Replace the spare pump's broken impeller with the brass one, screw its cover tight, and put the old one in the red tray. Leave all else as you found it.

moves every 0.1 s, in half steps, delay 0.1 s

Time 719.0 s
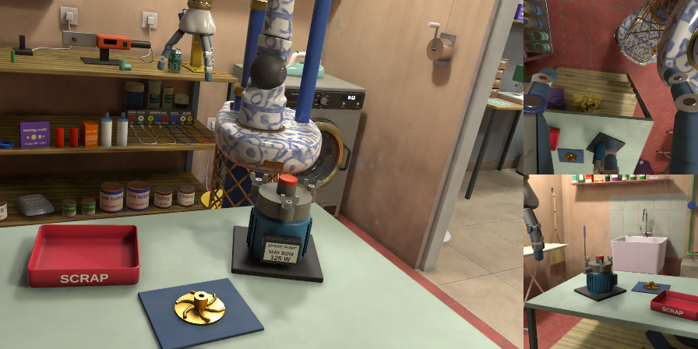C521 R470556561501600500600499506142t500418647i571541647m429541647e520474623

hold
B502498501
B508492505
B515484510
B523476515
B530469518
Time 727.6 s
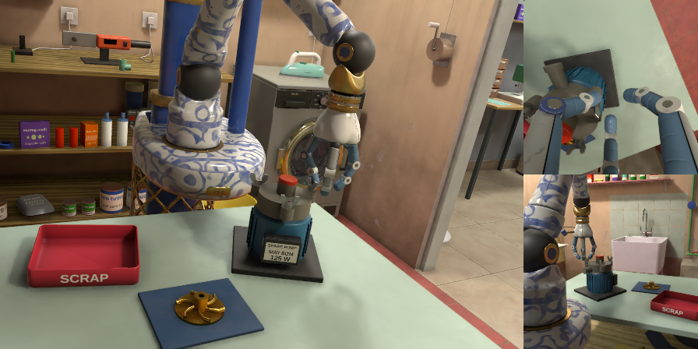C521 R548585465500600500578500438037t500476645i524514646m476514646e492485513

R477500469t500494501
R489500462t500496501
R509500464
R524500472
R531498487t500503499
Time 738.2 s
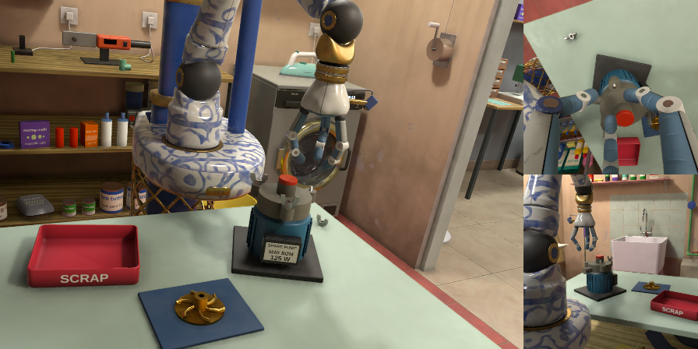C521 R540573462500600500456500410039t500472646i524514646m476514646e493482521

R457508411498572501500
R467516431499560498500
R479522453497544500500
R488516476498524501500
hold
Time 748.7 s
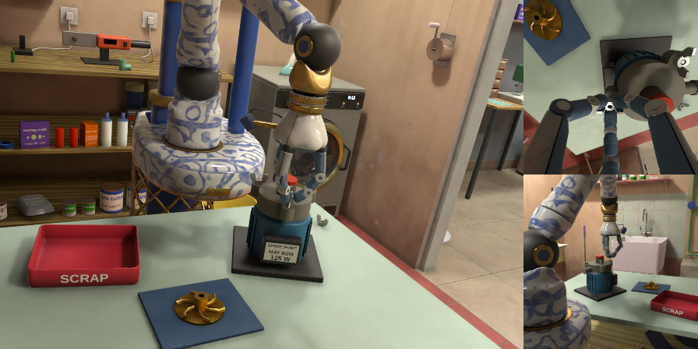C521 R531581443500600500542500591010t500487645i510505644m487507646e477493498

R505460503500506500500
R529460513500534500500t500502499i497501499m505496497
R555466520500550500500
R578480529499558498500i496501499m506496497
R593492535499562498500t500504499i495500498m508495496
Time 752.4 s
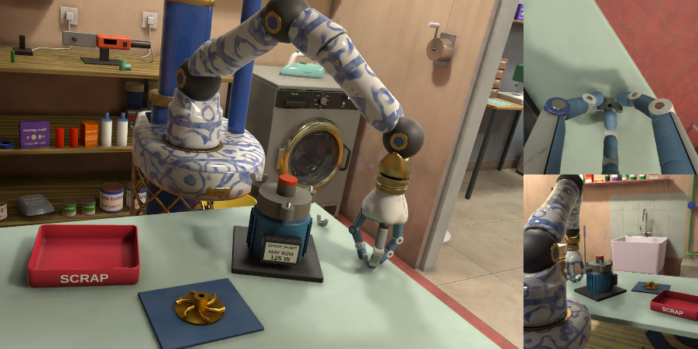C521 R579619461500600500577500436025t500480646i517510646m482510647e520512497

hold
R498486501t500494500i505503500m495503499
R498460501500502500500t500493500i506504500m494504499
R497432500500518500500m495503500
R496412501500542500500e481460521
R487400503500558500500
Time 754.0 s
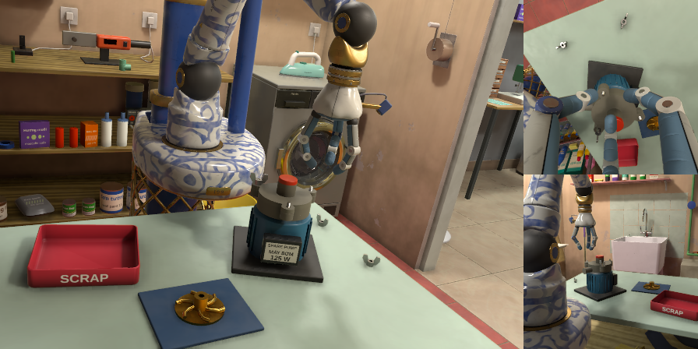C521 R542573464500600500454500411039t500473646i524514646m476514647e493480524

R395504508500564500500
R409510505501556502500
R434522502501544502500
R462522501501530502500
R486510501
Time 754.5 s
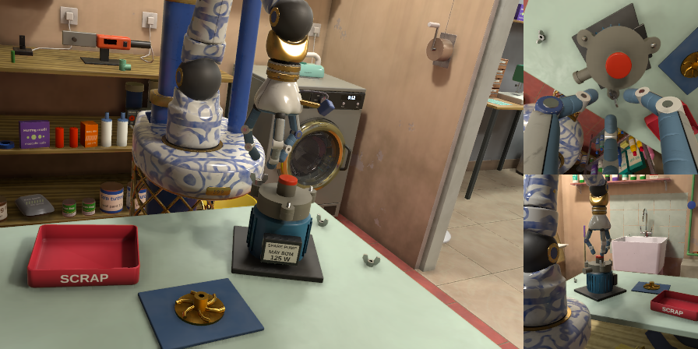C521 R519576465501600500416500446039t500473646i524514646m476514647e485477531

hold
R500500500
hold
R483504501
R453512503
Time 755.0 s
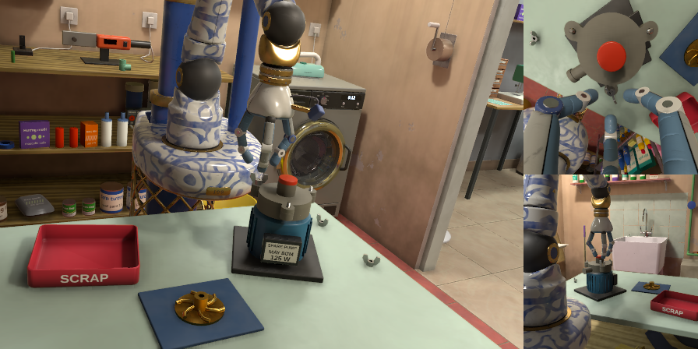C521 R516577465500600500415500448039t500473646i524514646m476514647e485477531

R447518502
R473522502
R494524499
R500524500
R495518494
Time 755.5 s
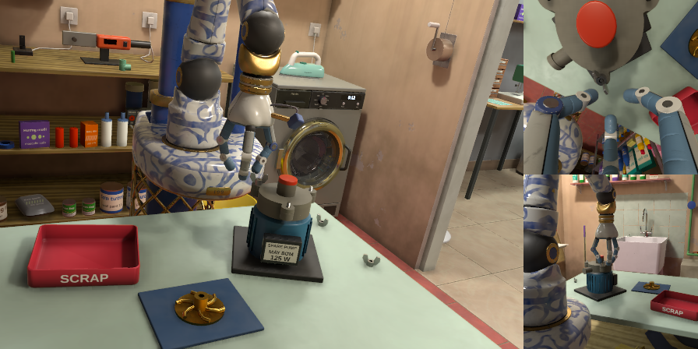C521 R509584466500600500415500448039t500473646i524514646m476514647e484477530

R484508484
R483500473
R493498467
R509500467t500501500
R521500472
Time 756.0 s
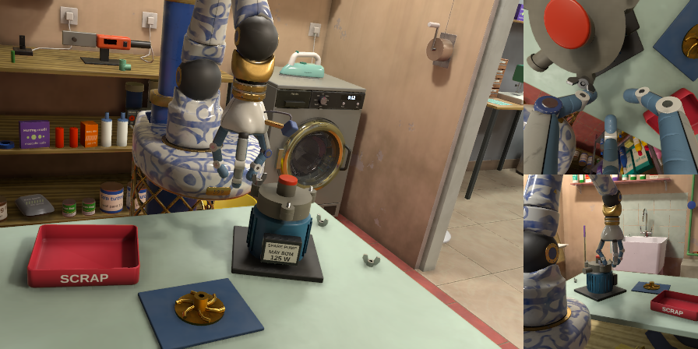C521 R507585459500600500415500448039t500472646i524514646m476514647e485479525

R531500485
R537500498
R533500515
R524500529t500496501
R511502535t500495502
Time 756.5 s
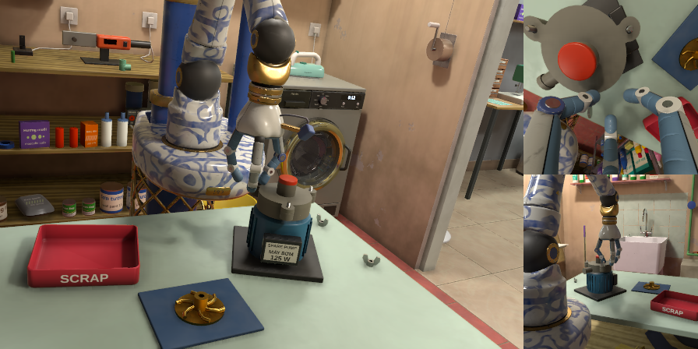C521 R515584459500600500415500448037t500475646i524514646m476514647e488479524

R494502536
R479500528t500496501
R468498518
R466500502
R469500487t500503499
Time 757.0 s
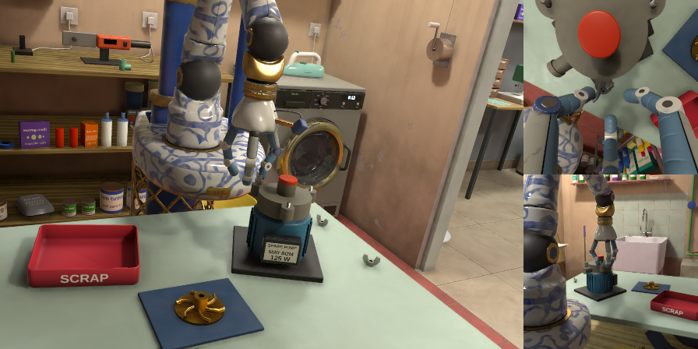C521 R510585465500600500415500448043t500467648i524514646m476514647e485477529

R478500474t500504499
R490498466t500506499
R505500465
R520498468t500507498
R532500482
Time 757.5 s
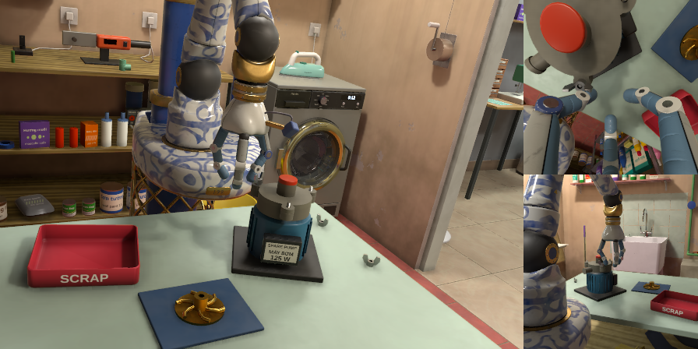C521 R508584458500600500415500447038t500474646i524514646m476514647e486479524

R537500498
R534500513t500498501
R526502525t500496501
R514502533t500494502
R499502537t500493502
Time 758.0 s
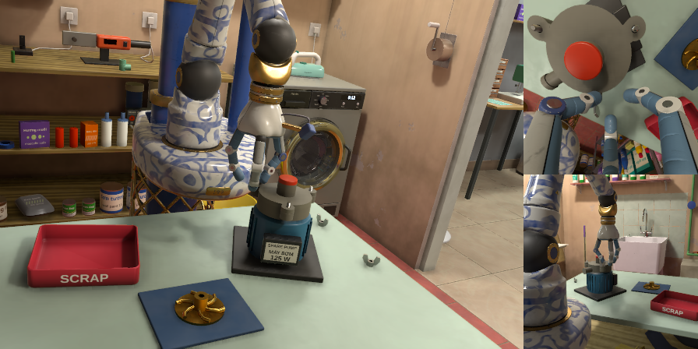C521 R515584461500600500415500448036t500477645i524514646m476514647e487479525

R483500532t500493502
R468500521t500495501
R464500504
R467500488t500501500
R478498477t500504500
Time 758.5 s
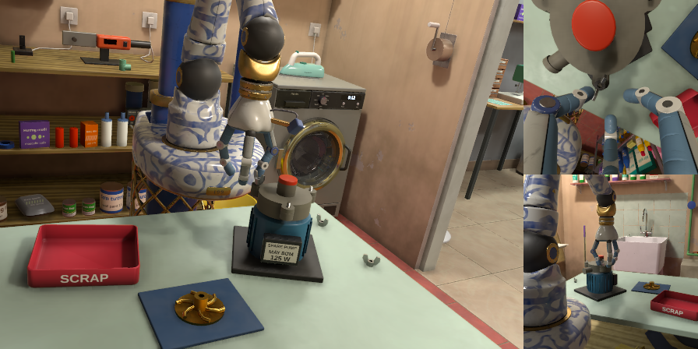C521 R508585464500600500415500448043t500466648i524514646m476514647e484477529

R490498466t500506499
R505500465t500507499
R520500468t500507498
R530500480
R537500495t500501500
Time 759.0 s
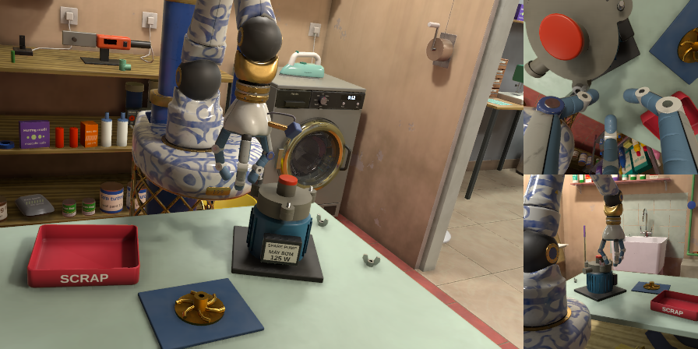C521 R510584457500600500415500447037t500476646i524514646m476514647e487479523

R536500512
R529500526t500496501
R514500533
R499502537t500493502
R483502532t500494502
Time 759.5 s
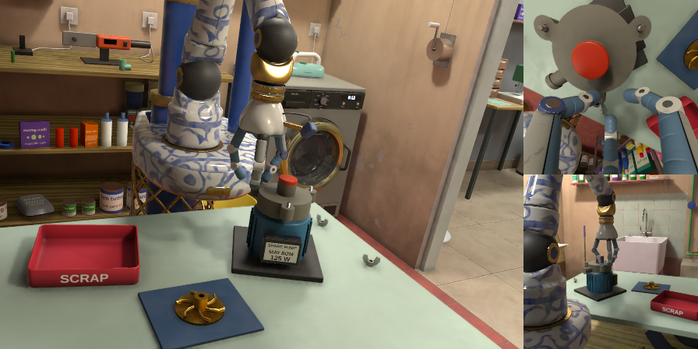C521 R515584463500600500415500448038t500474646i524514646m476514647e487478527

R471500521t500495501
R467498507
R467500491t500501499
R475500476t500504499
R488498466t500506499
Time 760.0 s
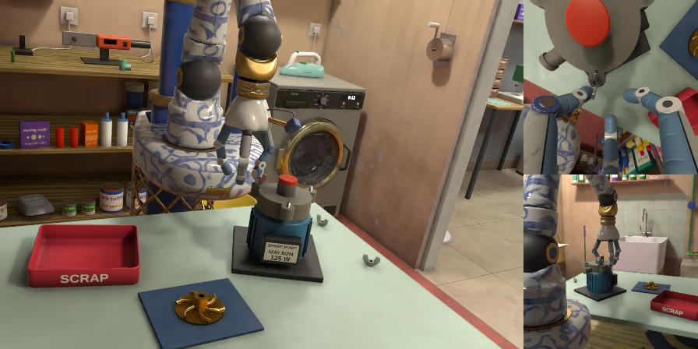C521 R507584463500600500415500448043t500466648i524514646m476514647e485477528

R503498466t500507499
R519500469t500507498
R530500480t500505499
R539500494
R536500509t500499501
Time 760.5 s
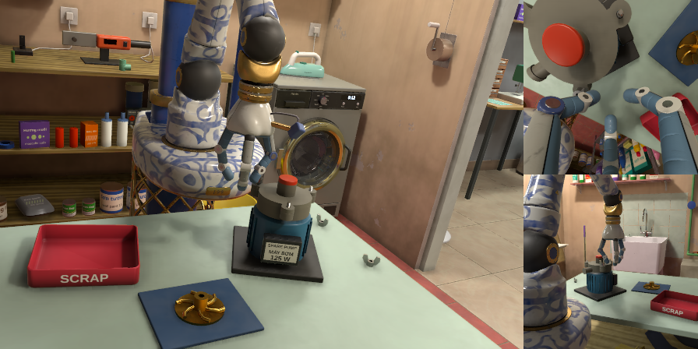C521 R511584457500600500415500447036t500477645i524514646m476514647e487479523

R529500523t500496501
R517500533t500494501
R501502538t500493502
R497502531t500493502
R504502520
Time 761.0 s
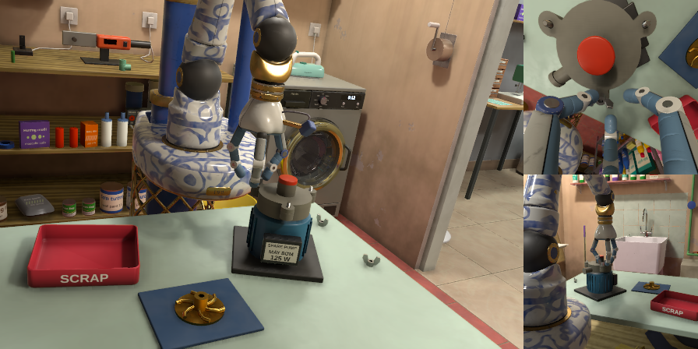C521 R515584464500600500415500448040t500471647i524514646m476514647e487478528

R512502508
R517502502
R513504500t500502500
hold
hold
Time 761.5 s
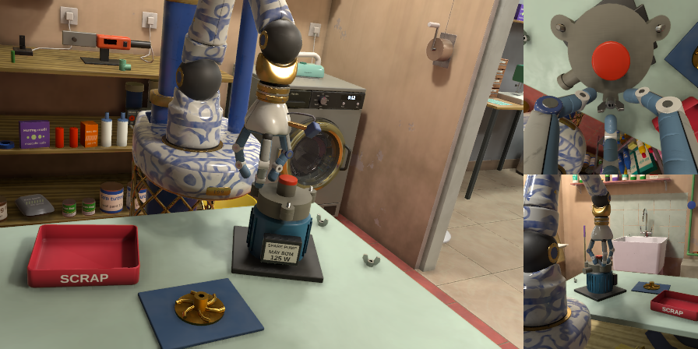C521 R517585465500600500415500448040t500472647i524514646m476514647e488478527

hold
R502500499500490500500t500504499i498499500m502499500
R502502499500480500500t500509499i493496500m507496500
R502502499500484500500t500513500i490494500m510494500
R500500500t500512500i490494500m511494500
Rt500501499i498499499m502499499
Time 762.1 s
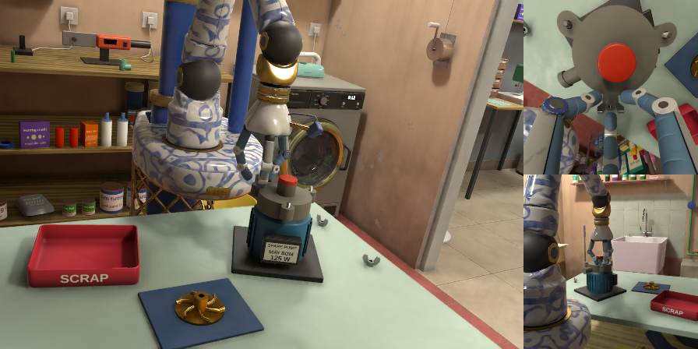C521 R518585465500600500421500439021t500483647i517510647m483510647e488478527

Rt500504498i493496497m507496497
Rt500506497i492495496m509495495
R500500500500492500500t500505499i495497498m506497498
R500500500500454500500t500504499i496498499m506497498
R500498500500416500500i495498498m507496497
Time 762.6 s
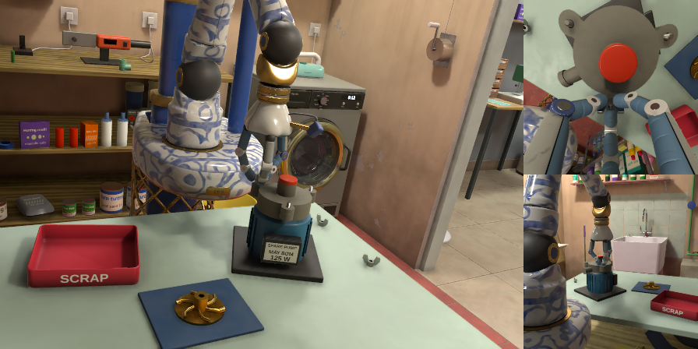C521 R518585465500600500425500433011t500486646i511506645m487508646e487478527

R498500501501398502500t500505498i494497498m508495496
R498500501501392502500t500506497i493497496m509495495
R498500501501392502500t500507497i493496496m510494495
R498500501500394500500i492496496
R498500501500394500500m510494495
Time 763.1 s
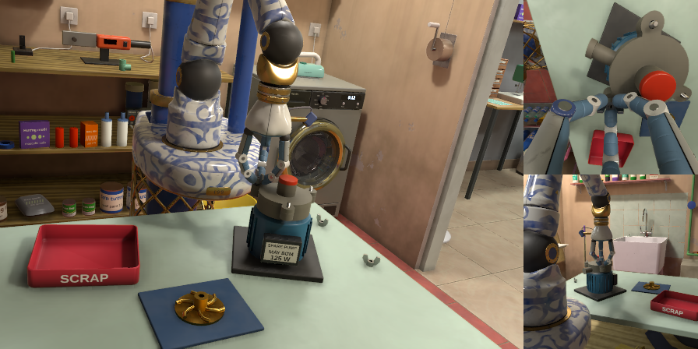C521 R518585465500600500514500401010t500487646i510506645m488507646e485478526

R497498500501392502500m511494494
R497500500501392502500
R497500500501394502500
R497500500501394502500
R499500498501392502500
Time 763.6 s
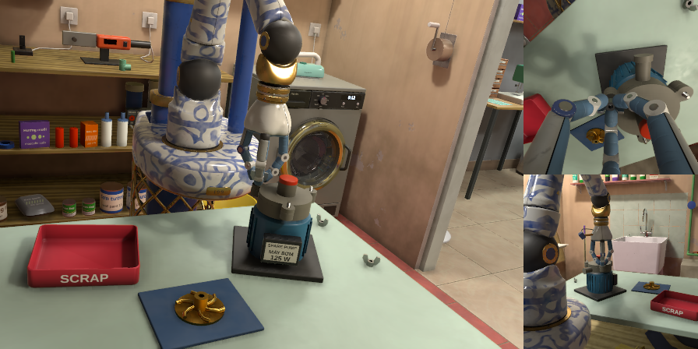C521 R517585465500600500592500460010t500487646i511505645m488508646e483478525

R499500498500392500500
R499500498500396500500
R499498498501408502500
R499496498501420502500
R499492498500426500500i491497495m510492494
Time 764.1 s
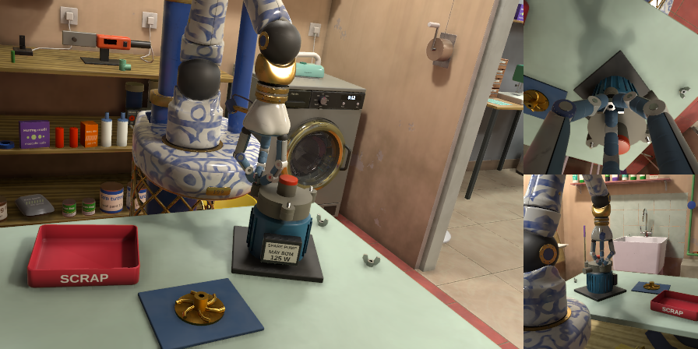C521 R517585465500600500586500551010t500488646i511505645m488508646e481478524

R498488501500428500500
R498486501501428502500
R501482502501434502500
R506476508500464500500
R511472520500500500500i492498496
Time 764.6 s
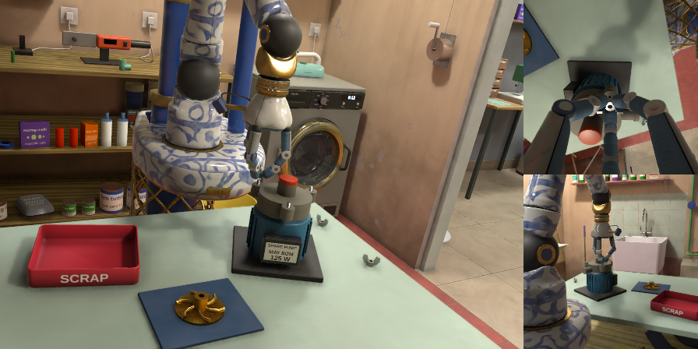C521 R517581465500600500538500592010t500487646i510505645m488507646e480477527

R523476541500522500500
R537486560500532500500
R548496577500538500500
R553506583500542500500
R552520582502544499500
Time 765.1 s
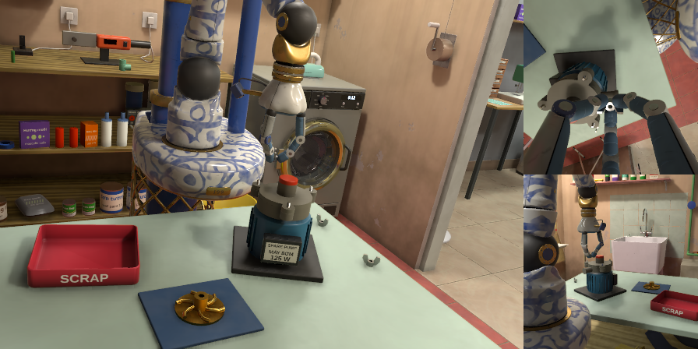C521 R526577481499600499560501580010t500487646i510505645m488507646e482475538

R549534579500544497500
R544552570500544497500
R540568561502544499500
R531582547502544499500
R522588533500542497500
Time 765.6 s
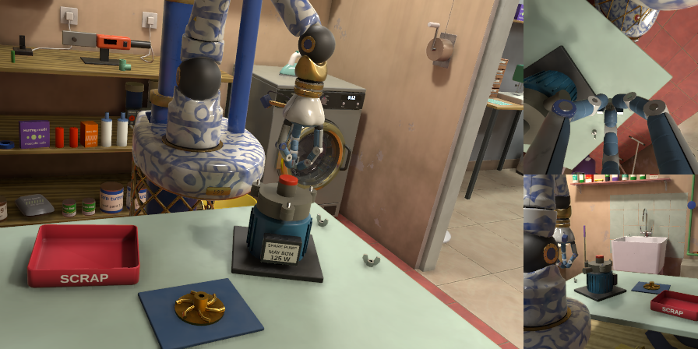C521 R539591500499600500587501548010t500487646i510505645m488507646e487476533

R515590521500542497500
R509586514499538498500
R504570507500530500500
R503552503502522499500
R500536500499514498500
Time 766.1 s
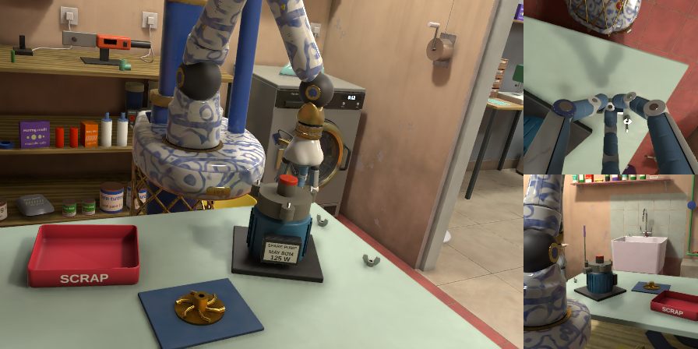C521 R541613505499600500599501516010t500487646i510505645m488507646e500483521

R500526500
R500518500i492499496m510494494
R499512498
hold
hold
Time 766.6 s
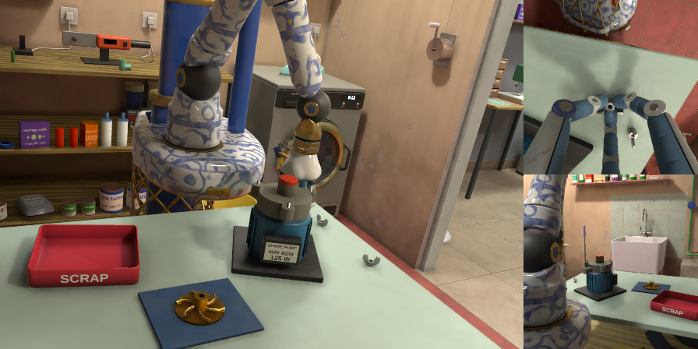C521 R541619505500600500599500512010t500487646i510506644m487507646e503485519

Rt500505497i494499497m508495496
R500498500t500502499i498500499m503498499
Rt500499500i501500500m499500500
Rt500498500i501501500m499500500
Rt500498500i501501500m499501499
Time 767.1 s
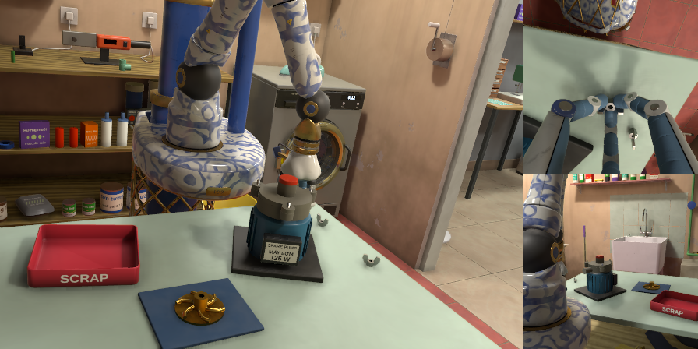C521 R541619505500600499599500512012t500487646i511506645m486508646e503485519

Rt500497500i502502500m498501499
Rt500496500i503502500m497502499
Rm497502500
Rt500497501i503502501m498501501
R500494500t500495501i505503501m497502501
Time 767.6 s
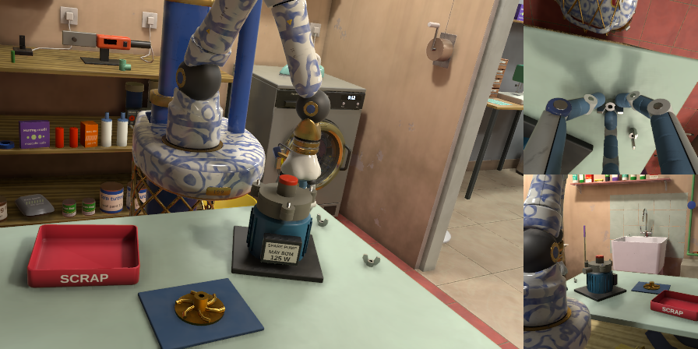C521 R541619505500600499599500512020t500482646i514508645m483510646e503485519

R500472500t500490501i510506502m493504501
R500448500500504500500t500488500i512507501m490505500
R497424497500512500500
R496406493500520500500
R496400485502524499500
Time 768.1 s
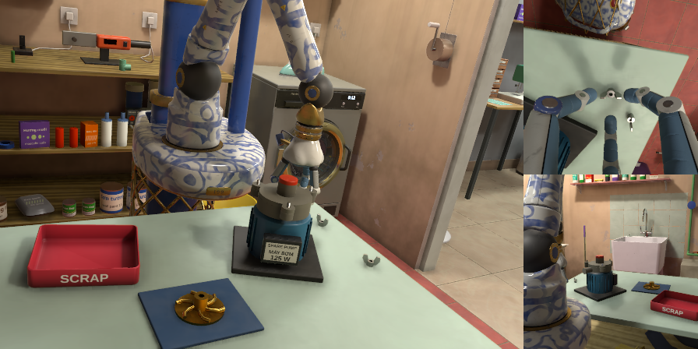C521 R541606504500600499600500506046t500469646i526515646m473515646e493479529

R494402477503526500500
R491408461501526502500
R487414446500524500500
R483428429500524500500
R480444416501526502500
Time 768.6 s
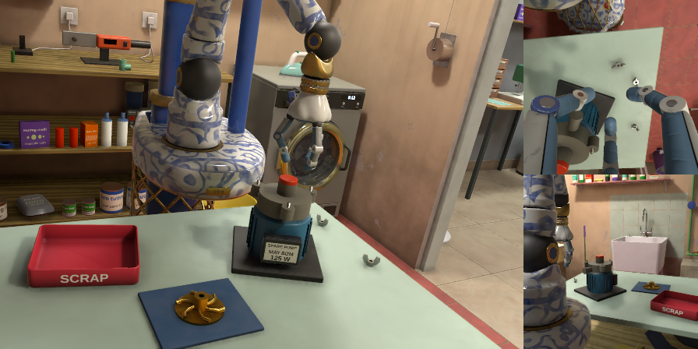C521 R539580494501600500599499483048t500468646i528516646m472516646e484475538

R479464406501526502500
R475480401498526501500
R475490401498524501500
R478496407498522501500
R482500422497520500500
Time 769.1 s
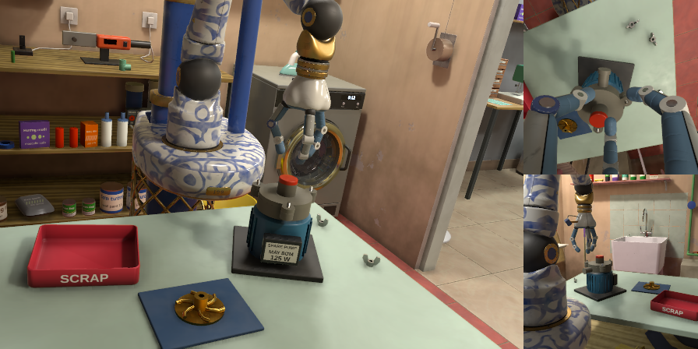C521 R533573468500600501592501460048t500468646i528516646m472516646e486479525

R486500442497516500500
R491500471
hold
hold
hold
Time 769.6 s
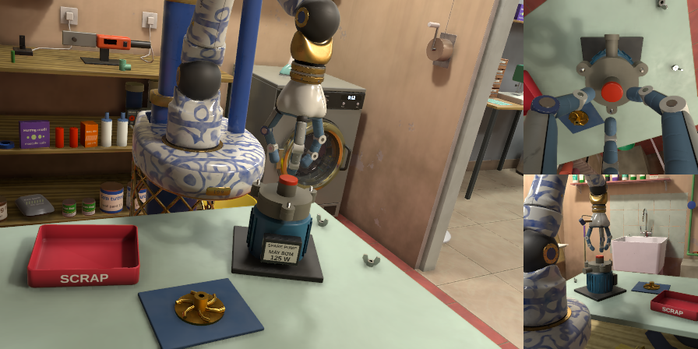C521 R530573458500600500588500452048t500468646i528516646m472516646e487480520

R503516500
R506532501
R503538500
R500534500
R500528500
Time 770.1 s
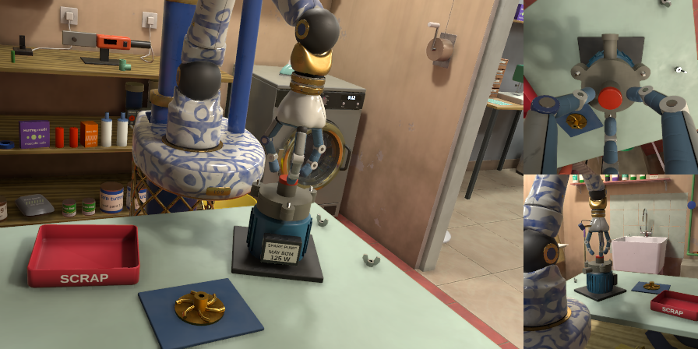C521 R531580458499600500588500452048t500468646i528516646m472516646e488482518

R500520500
R500510500
hold
hold
hold
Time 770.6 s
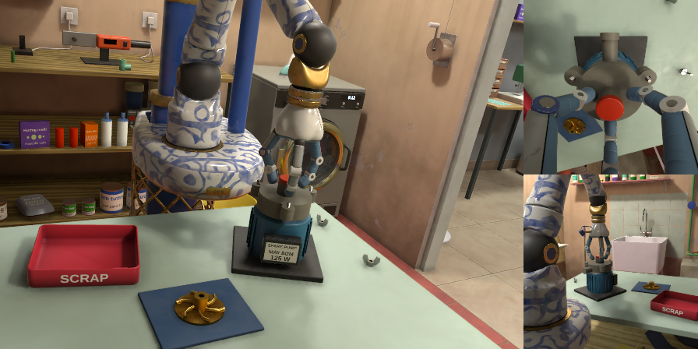C521 R531583458500600499588500452048t500468646i528516646m472516646e489482517

Rt500505500i496497500m504498500
Rt500511500i491495500m509495500
Rt500512500i490494500m510495500
Rt500501500i498499500m502499500
Rt500504497i495497497m505497497
Rt500510495i487492493m512493493
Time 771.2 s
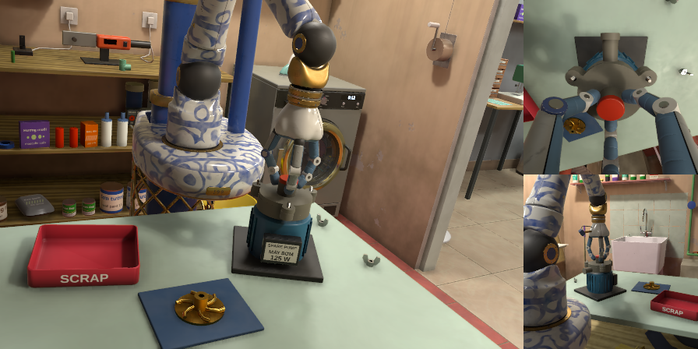C521 R531583458500600500588500452033t500475647i521512646m479512646e489482517

Rt500514493i484490491m516491491
Rt500513494i485491492m514492493
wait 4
R500496500
R500490500
R501484502
R501476502
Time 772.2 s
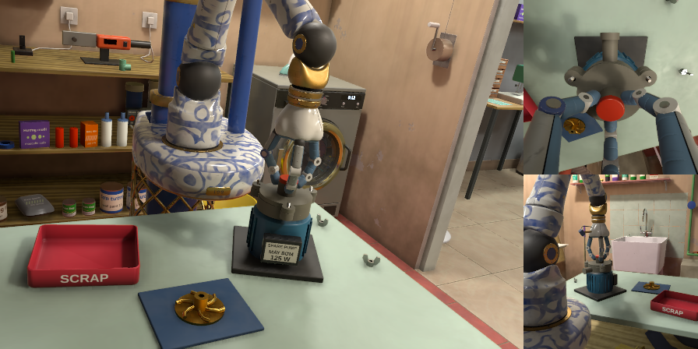C521 R531583458499600500588500452031t500476646i520512645m480511645e489482517

R496468501
R487460503i486490492m513491493
R465464505
R434470511
R411482514
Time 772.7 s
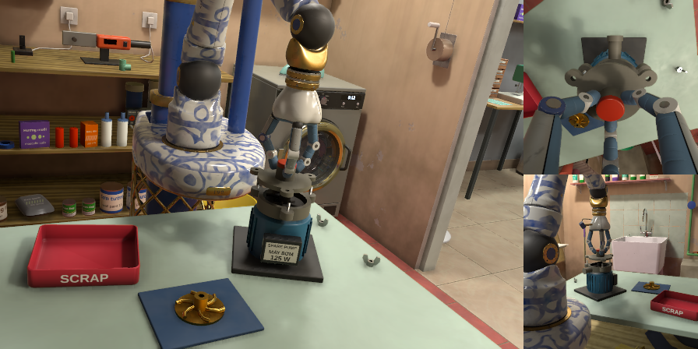C521 R526575459500600499588500452031t500476646i520512645m480511645e484479524

R402492519
R399498516
R397502517503500500500
R405518516
R418542513
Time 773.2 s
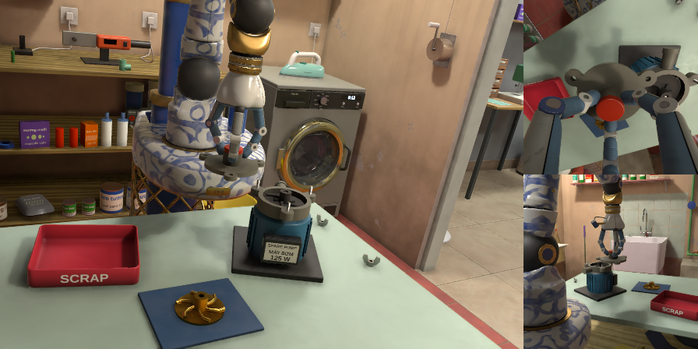C521 R498575463501600500588499452031t500476646i520512645m480511645e477475534

R432566509i487489492
R451584507
R468592505
R480596504
R488586502
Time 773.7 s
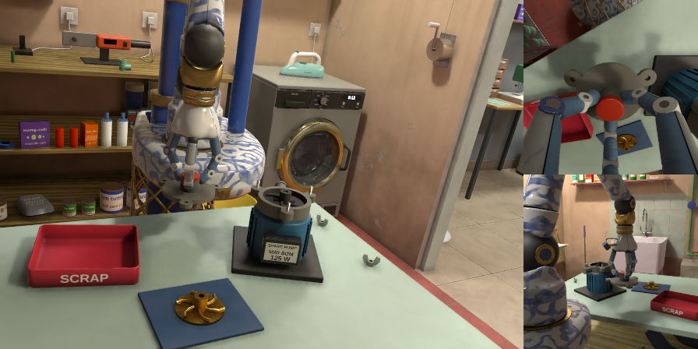C521 R483597465500600500588500452031t500476646i520511645m480511645e476479523

R496570501e494524445
R500550500
R500536500
R501524502
R500514500
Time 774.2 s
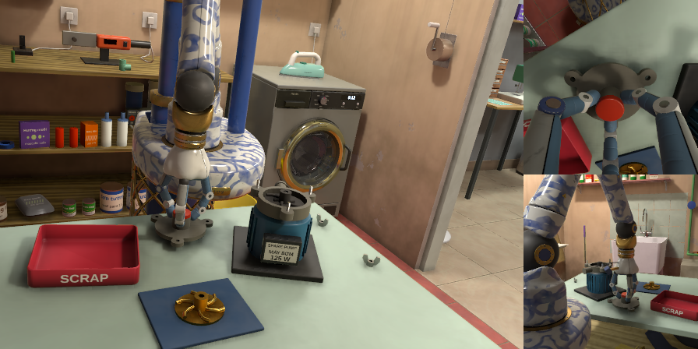C521 R482613466500600500588500452031t500476646i520511645m480511645e475484511

R500506500
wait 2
R500502500t500507498i493495497m506495497
Rt500501500i500500501m501500500
R500500500t500499500i501500500m499500500
Rt500498500i501501500m499501500
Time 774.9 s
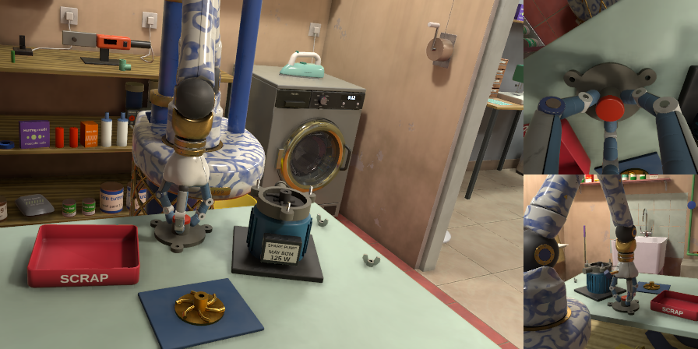C521 R482615466500600500588500452034t500473646i522512646m479512645e475484510

Rt500498500i501501500m498501500
Rt500498500i502501500m498501500
Rt500497500i503501500m497502500
Ri503502500m497502500
Rt500498500i503502500m497502501
Rt500498500i503502500m497502501
Ri502502501
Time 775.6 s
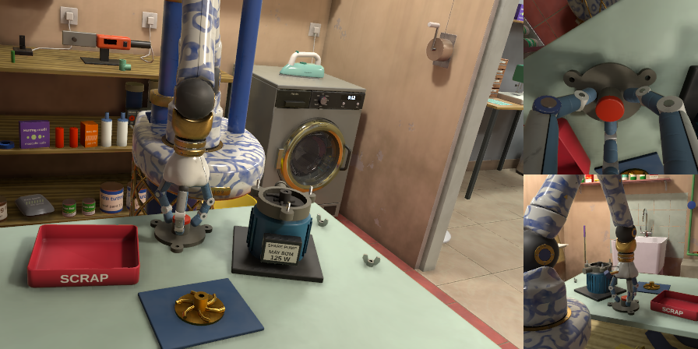C521 R482615466500600500588500452043t500470646i526514646m475514646e475484510

hold
hold
hold
R500476500t500501500i497499499m502499500
R500452500t500506499i491495497m508496498
R503430503500508500500t500502500i497498499m502499500
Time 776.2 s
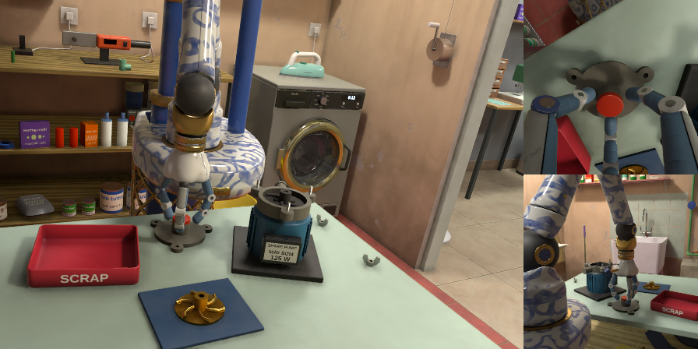C521 R482610466500600500588500452041t500470646i524514646m475514646e475482515

R508416501500516500500t500507498i491495497m508495497
R520412496500520500500t500498501i504502502m496502502
R535412495500522500500
R550422492500522500500m495503502
R565434491502520499500
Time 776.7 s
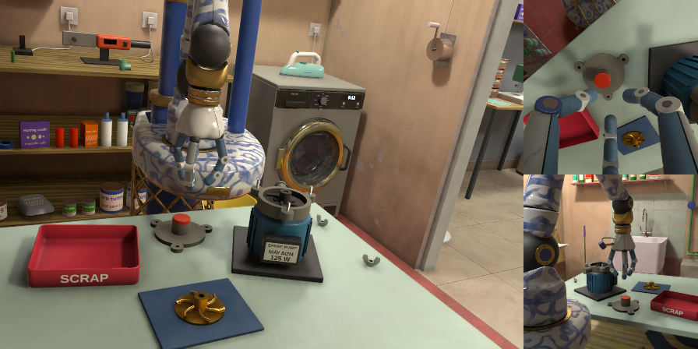C521 R490587465500600499577500437042t500471647i525514647m475514647e477476530

R579450486502520499500
R588464484500522500500
R593478483500522500500
R594490485499522498500
R592496486500520497500
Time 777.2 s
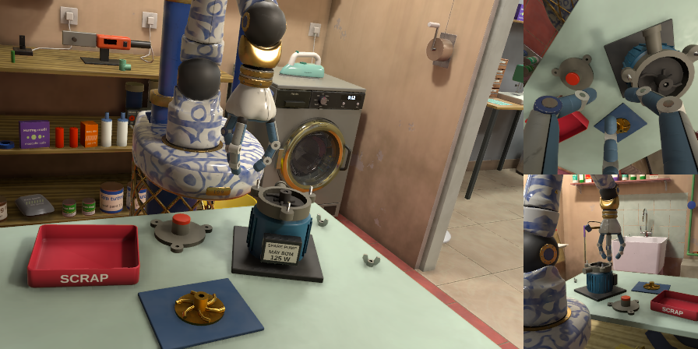C521 R514578461499600500563500422043t500470647i526515647m474515647e482478526

R587498486500520497500
R572500487499516498500
R553502492499512498500
R529500497
hold
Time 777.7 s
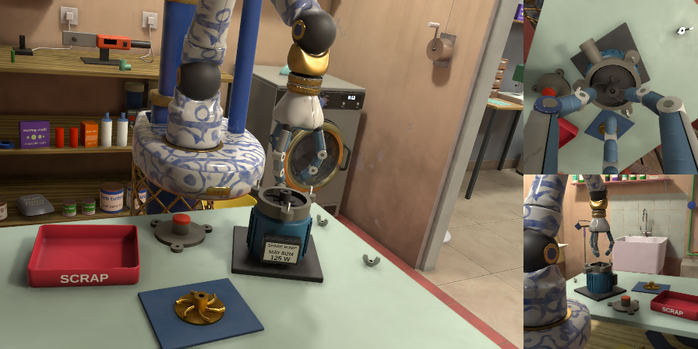C521 R531578458500600500552500414043t500470647i526515647m474515647e489481519

hold
R500500500500500500500
R500500500
R500502500t500503500i497498500m503498500
R497520500t500505500i495497500m505497500
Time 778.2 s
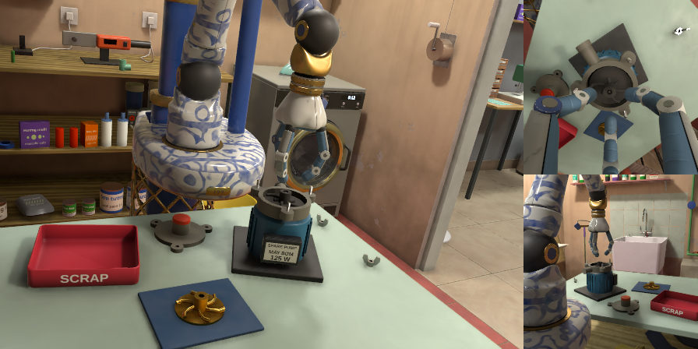C521 R531578458500600500552500414042t500471647i525514647m475514647e489481519

R497538500t500501500i498499500m502499500
R499542498t500505498i493496497m507496497
R499534498t500502500i499499500m502499500
R498526501t500506498i493496497m507496497
R498520501t500510497i488493495m512493495
